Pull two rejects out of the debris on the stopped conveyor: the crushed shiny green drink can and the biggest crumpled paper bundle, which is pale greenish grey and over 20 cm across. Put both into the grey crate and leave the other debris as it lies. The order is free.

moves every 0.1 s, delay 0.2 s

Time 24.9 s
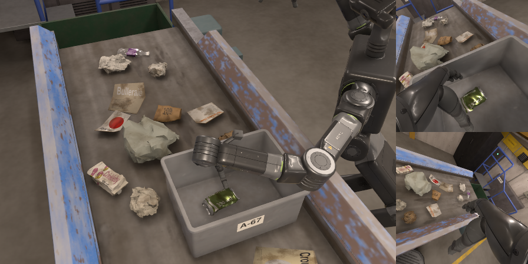C544 R564639548500600500409500541096t515488623i521606624m504606625r487607622l472604602e622633595 L512728439535594493534481408096t506524617i521402626m504394625r488394622l469392599e575697413

L495476515492518507500i500499500l500499500
L493480516492518507500l499497498
L493482517492518507500
L492485519493518507500i500499500e486489514
L491488521493518507500
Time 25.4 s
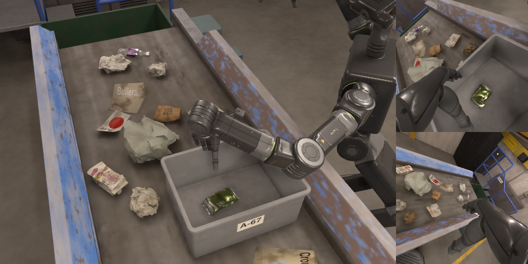C544 R564639548500600500409500541096t515488623i521606624m504606625r487607622l472604602e622633595 L508716444518594472508471405096t506524617i521399626m504394625r488394622l469389598e568693419

L490491522492518507500i500498500
L490494523492518507500i500497499
L489495524493518507500i500497499
L489496524493518507500
L489497524492518507500i500497499
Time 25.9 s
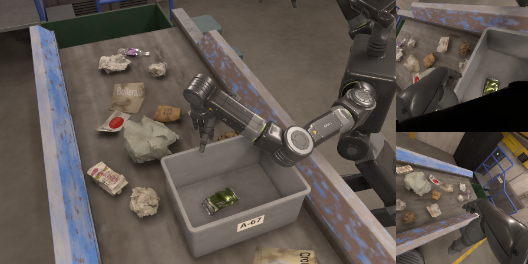C544 R564639548501600500409500541096t515488623i521606624m504606625r487607622l472604602e622633595 L502712454495591458483458411096t506524617i521398625m504394625r488394622l468388597e561689427

L489499523492518507500
L489500523493518507500
L490501523493518507500
L490502522493517507500
L490503522493518508500e495497508
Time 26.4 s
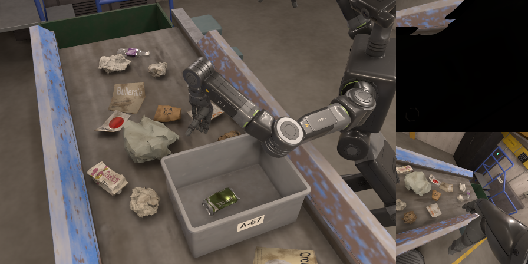C544 R564639548501600500409500541096t515488623i521606624m504606625r487607622l472604602e622633595 L495711465471583452463444426096t506524617i521394624m504394625r488394622l468388597e556688435

L491504522493518508500
L492505521492518507500
L492507521492517507500
L491509521493518507500t500499500
L492511520493518507500
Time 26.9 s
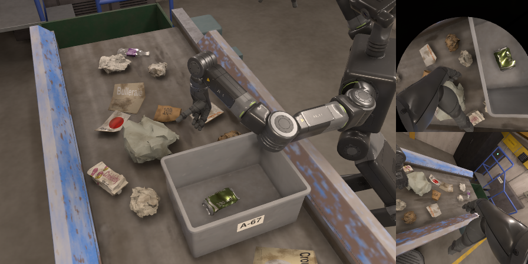C544 R564639548501600500409500541096t515488623i521606624m504606625r487607622l472604602e622633595 L489714476447572455451431447096t506524617i521394624m504394625r488394622l468388597e553687440

L493514519493518507500t500499501
L493516518493518507500t500498501
L493518517493518507500t500499501
L493521517492518507500t500503498
L493525515493518508500t500503499
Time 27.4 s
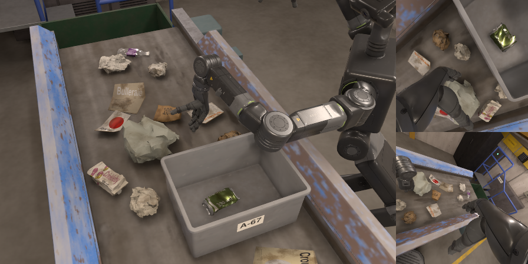C544 R564639548501600500409500541096t515488623i521606624m504606625r487607622l472604602e622633595 L483720486426559467448419473096t506521618i521394624m504394625r488394622l468388597e551690442

L493530513493518508500
L492533511493518507500e502511495
L492537509492518507500t499503498
L492543507493518507500
L494542505494516506500
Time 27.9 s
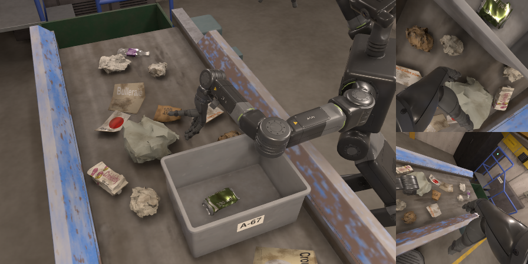C544 R564639548501600500409500541096t515488623i521606624m504606625r487607622l472604602e622633595 L478735493412546485454411499096t506522618i521394624m504394625r488394622l468388597e551695442

L496534503495512505500
L498521502497508503500t500499501
L500510501
hold
Lt500503499
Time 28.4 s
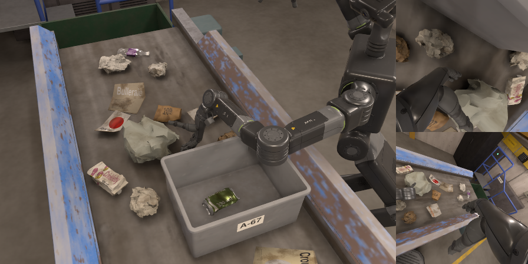C544 R564639548501600500409500541096t515488623i521606624m504606625r487607622l472604602e622633595 L475751496407537501463408516096t505522618i521394624m504394625r488394622l468388597e552702440

hold
hold
hold
L501498500
L501497500
hold
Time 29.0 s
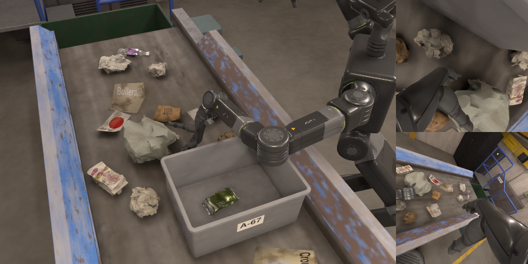C544 R564639548501600500409500541096t515488623i521606624m504606625r487607622l472604602e622633595 L475752496407538501463408516096t505523617i521394624m504394625r488394622l468388597e552702440

hold
hold
L499502500500500502500
L496505500500499503500
L493508500500498503500
L490508500501498504500
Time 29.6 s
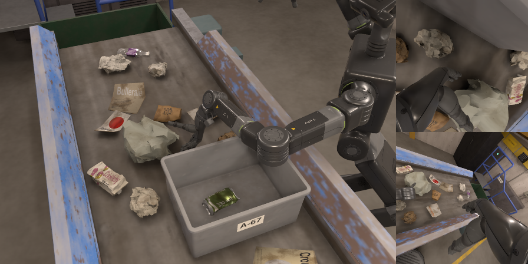C544 R564639548501600500409500541096t515488623i521606624m504606625r487607622l472604602e622633595 L475752496407537501464408516096t505524617i521394624m504394625r488394622l468388597e552702440

L489507500501499504500
L490505499501499504500
L490501500501500504500
L491500500501500504500
L493499500501501503500
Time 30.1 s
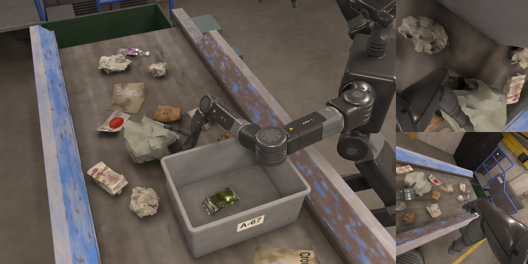C544 R564639548501600500409500541096t515488623i521606624m504606625r487607622l472604602e622633595 L470756495405531499469406513096t505524617i521394624m504394625r488394622l468388597e551705442

L495498500
L497495500501500501500
L498491501
L499487501
L498483500
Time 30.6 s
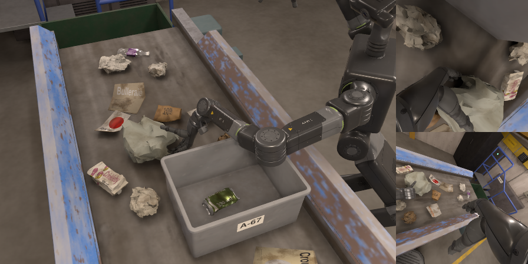C544 R564639548501600500409500541096t515488623i521606624m504606625r487607622l472604602e622633595 L466756495404527500473405512096t505524617i521394624m504394625r488394622l468388597e551706442

L496479499
L494476499499500500500
L493474500
L492474500499500500500e496488506
L491474501499500500500
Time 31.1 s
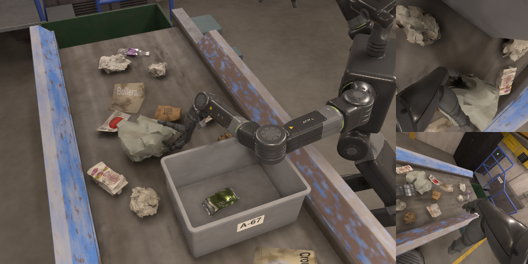C544 R564639548501600500409500541096t515488623i521606624m504606625r487607622l472604602e622633595 L464748495404527500473404512096t505524617i521394624m504394625r488394622l468388597e551703443

L490476502
L492479502499499500500
L493484501
L495493502
L495500503
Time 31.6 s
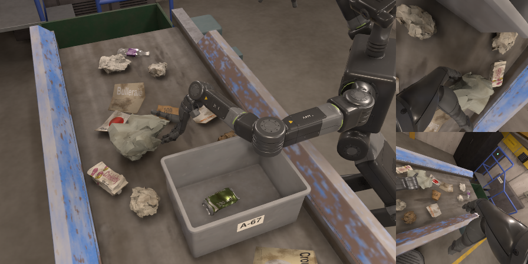C544 R564639548501600500409500541096t515488623i521606624m504606625r487607622l472604602e622633595 L459736495404528499473405513096t505524617i521394624m504393625r488394622l468388597e549698446

L494507504
L492509506499500500500
L492510507
L492511507500500499500
L492511506
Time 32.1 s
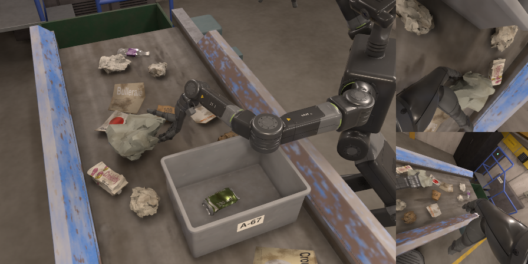C544 R564639548500600500409500541096t515488623i521606624m504606625r487607622l472604602e622633595 L455737497404528499472405514096t505524617i521394624m504393625r488394622l468388597e547698450

L493511506
L498512505500500500500
L503513503500499499500
L506514502
L507513501500499499500
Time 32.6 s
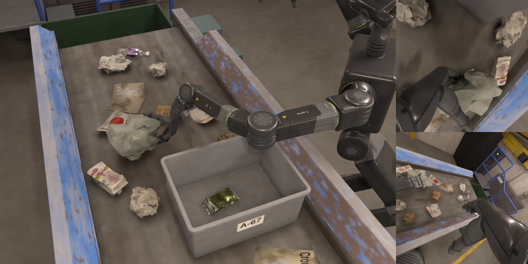C544 R564639548501600500409500541096t515488623i521606624m504606625r487607622l472604602e622633595 L451744500404529499471405514096t505524617i521394624m504393625r488394622l468388597e546701456

L506511501
L505508501
L503504501
hold
hold
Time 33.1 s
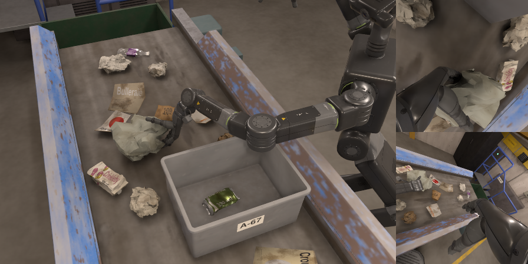C544 R564639548500600500409500541096t515488623i521606624m504606625r487607622l472604602e622633595 L453750500405530497470406513096t505524617i521394624m504393625r488394622l468388597e546704456

L502498500
hold
hold
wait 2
Lt501492504i501495498m500508501r499495499l498498498
Lt502485506
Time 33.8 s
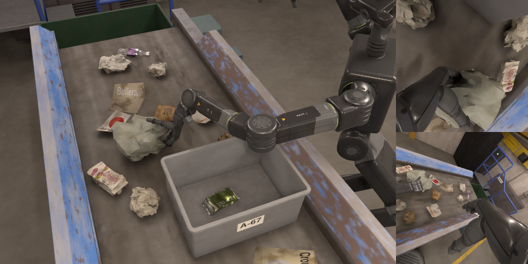C544 R564639548501600500409500541096t515488623i521606624m504606625r487607622l472604602e622633595 L453751500405530497470406513096t505524617i521394624m504393625r488394622l468388597e546704455

Lt503486505m500507500l499498498
Lt504477506i501496498m500504499
Lt502482504i500496498
Lt501481504m500506500
Lm500509500
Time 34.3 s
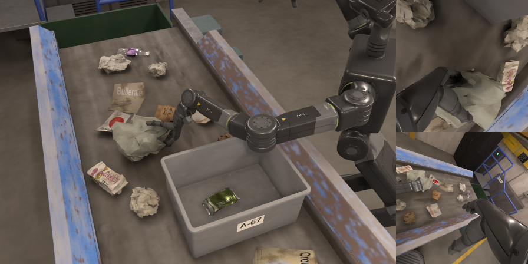C544 R564639548501600500409500541096t515488623i521606624m504606625r487607622l472604602e622633595 L453750500405530498470406513096t508508623i522390623m504399625r487389621l468389597e546704455

hold
Ll498498498
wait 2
L501494499
L501486499
L501474499
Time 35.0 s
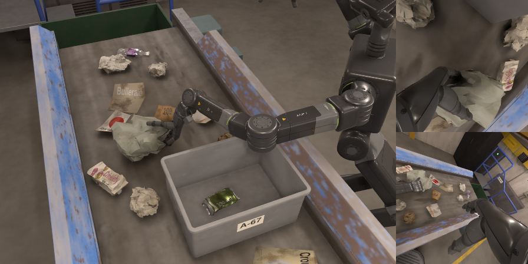C544 R564639548501600500409500541096t515488623i521606624m504606625r487607622l472604602e622633594 L454750500404529498471405513096t508507624i522390622m504399625r487389621l467389598e546704455

L503465499
L507456495e502480491
L510450492e503477489
L512446489
L513446487
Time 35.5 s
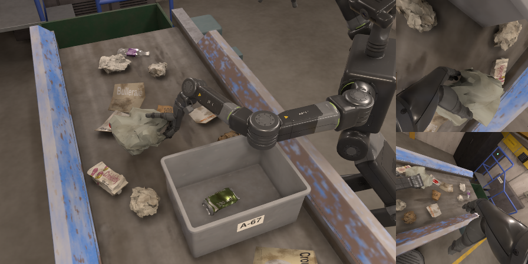C544 R564639548501600500409500541096t515488623i521606624m504606625r487607622l472604602e622633594 L455735498405530497470406513096t509504625i522389622m504397624r487389621l467389598e546699453

L516447485500500501500
L518450482
L523453478
L527458474500500501500
L532466469
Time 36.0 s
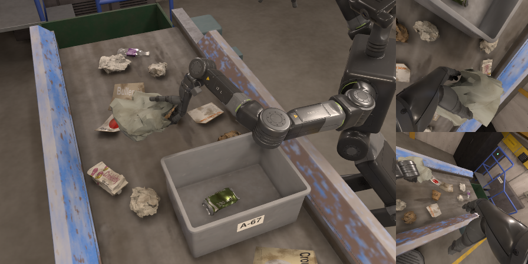C544 R564639548501600500409500541096t515488623i521606624m504606625r487607622l472604602e622633594 L462710491405530498470405513096t510504625i522389622m504397624r487389621l467389598e550689445

L536474465500500501500
L538483462500500501500e528500461
L539490461
L540496461500500501500
L540499461
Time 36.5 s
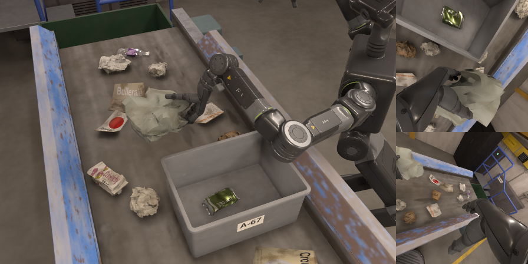C544 R564639548501600500409500541096t515488623i521606624m504606625r487607622l472604602e622633595 L478697474404528498472405513096t510504625i522389622m504397624r487389621l467389598e560686429

L540500461
L540499461500500501500
L540499460
L540499460
L540499461
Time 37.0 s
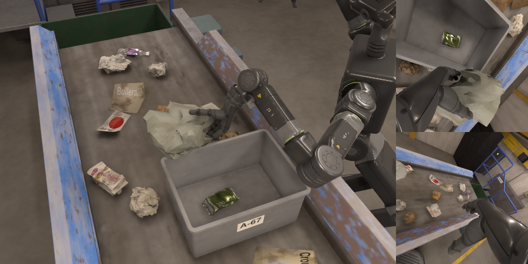C544 R564639548501600500409500541096t515488623i521606624m504606625r487607622l472604602e622633595 L497697454404527499473405513096t510504625i522389622m504397624r487389621l467389597e578692411

L539499461499500501500
L539499462e548521484
L538500462e546524489
L533499468e536523493
L524499477500500500500e528516496
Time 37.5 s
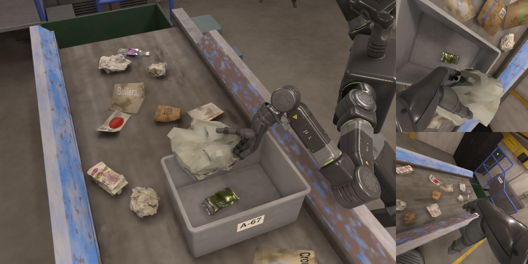C544 R564639548500600500409500541096t515488623i521606624m504606625r487607622l472604602e622633595 L517697433403526499475404514096t510504625i522389622m504397624r487389621l467388597e601701399

L513500488
L504499496500500500500
hold
hold
hold
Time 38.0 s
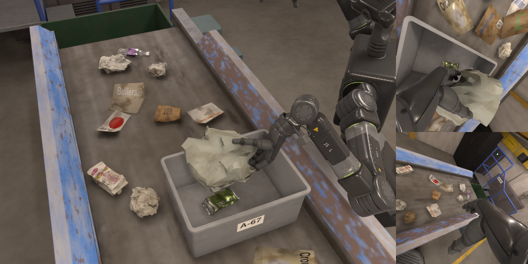C544 R564639548500600500409500541096t515488623i521606624m504606625r487607622l472604602e622633595 L525697425403525499475404514096t510504625i522389622m504397624r487389621l467388597e613707397

hold
hold
L499499502
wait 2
L499499502
hold
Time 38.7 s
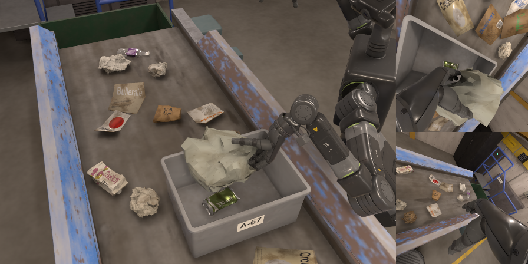C544 R564639548500600500409500541096t515488623i521606624m504606625r487607622l472604602e622633595 L525697425403526499475404514096t510504625i522388622m504397624r487389621l466388597e612707397

Li501496498l501497498
L500504501
L500513501500501500500l501497498
L500524501i500496498l499498498
L500534501500502500500l499498498
L500542501500502499500i500496498e525511500
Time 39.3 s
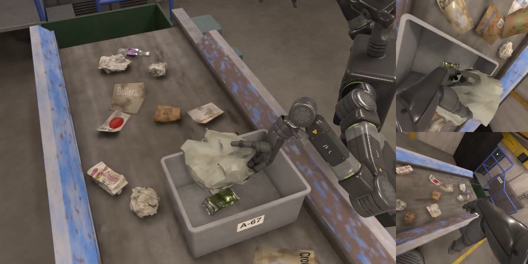C544 R564639548500600500409500541096t515488623i521606624m504606625r487607622l472604602e622633595 L525701425403526500475404514096t509504625i522387621m504396624r487389621l467385594e614708397

L500547500500502499500e526512501
L500549501500502499500e524511502
L500551501500502499500e523508502
L500548501500502499500e519506502
L500542501e514505502
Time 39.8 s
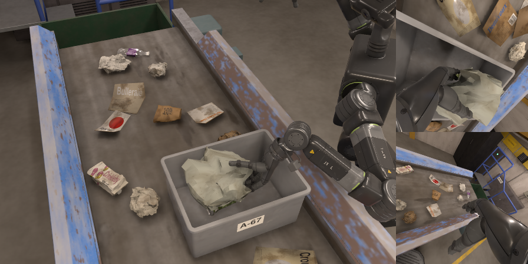C544 R564639548500600500409500541096t515488623i521606624m504606625r487607622l472604602e622633595 L524723425404526503474404515096t509503625i522383619m504396624r487389621l467385594e626712397

L500531502
L501521502
L501511501
L500504501
hold
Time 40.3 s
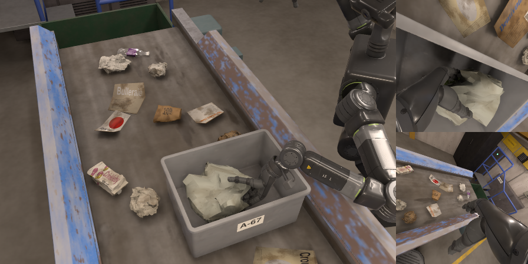C544 R564639548500600500409500541096t515488623i521606624m504606625r487607622l472604602e622633595 L525740425404527504474405515096t509503625i522383619m504396624r487389621l467385594e632714398

hold
hold
Lt497511496i499506503m500495500r501504501l502503503
Lt496519493
Lt496520492i499506503m500494499
Lt498515494i499506503m500498500
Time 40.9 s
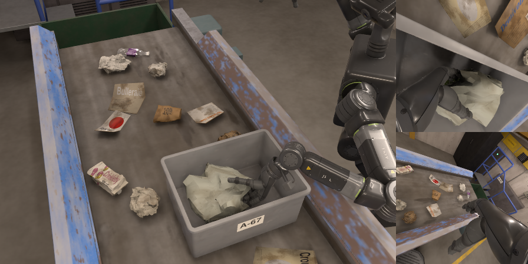C544 R564639548500600500409500541096t515488623i521606624m504606625r487607622l472604602e622633595 L525741425404527504474405515096t508507623i522386621m504394625r487391621l468386596e632714398

Lt500505497i500506502m500502500
Lt501500500m500503501
Li500504502
Lt500498501i500504501
Li500504501
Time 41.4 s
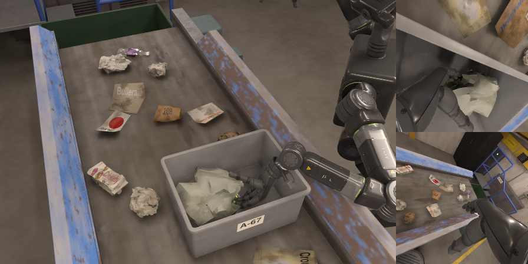C544 R564639548500600500409500541096t515488623i521606624m504606625r487607622l472604602e622633595 L525741425404527504474405515096t506524617i521394624m504393624r488393622l469388597e632714398

Li500504501
Li499504501
hold
Li500501501
Li500501501
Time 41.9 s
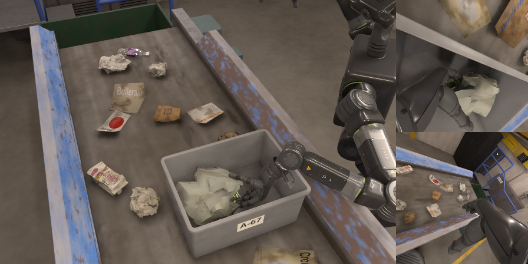C544 R564639548500600500409500541096t515488623i521606624m504606625r487607622l472604602e622633595 L525741425404527504474405515096t506522618i521400625m504393625r488393622l469388597e632714398

L501502501500500498500i501500500
L503505501499500496500i500495498
L506509501499500492500t500501500
L508513501499500489500i500495499e492495499
L509514501500500485500t500502499i500495498e489496498
